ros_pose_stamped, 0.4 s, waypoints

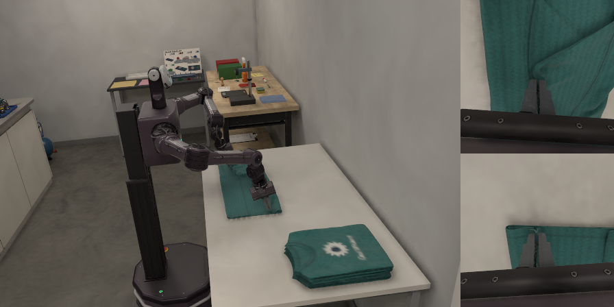R 527 -341 33, 26 0 -97, -97 0 -26, 3. L 389 156 38, 31 0 -95, 95 0 31, 2. Base. Camera 265 -1911 1048, 6 91 -41, 99 -10 -7
right_pose: {position: {x: 0.5266, y: -0.3407, z: 0.0329}, orientation: {x: -0.701, y: 0.701, z: -0.093, w: 0.091}}
right_gripper: {position: 0.0034}
left_pose: {position: {x: 0.3890, y: 0.1564, z: 0.0380}, orientation: {x: 0.698, y: 0.698, z: 0.112, w: 0.111}}
left_gripper: {position: 0.0020}
base: {forward: 0.0000, left: 0.0000, turn_left: 0.000}

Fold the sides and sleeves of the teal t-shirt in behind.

right_pose: {position: {x: 0.5264, y: -0.3406, z: 0.0329}, orientation: {x: -0.701, y: 0.701, z: -0.093, w: 0.090}}
right_gripper: {position: 0.0304}
left_pose: {position: {x: 0.3894, y: 0.1568, z: 0.0383}, orientation: {x: 0.698, y: 0.698, z: 0.111, w: 0.111}}
left_gripper: {position: 0.0300}
